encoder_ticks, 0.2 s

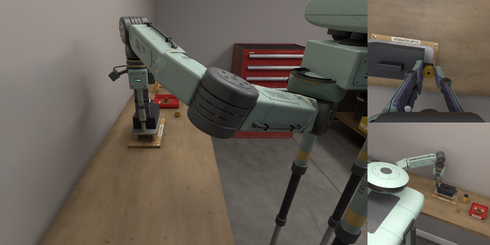R joints -41 105 74 98 -108 -103 111, 702 -87 119, 0 0 -100, -13 99 0, 24. Torso joints 609. Base. Camera 570 534 406, 0 -89 -46, -100 0 1
1578,3248,2889,3167,817,874,3315,24,609,0,0,2048

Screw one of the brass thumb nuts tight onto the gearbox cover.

1580,3246,2888,3166,820,872,3651,18,609,0,0,2048
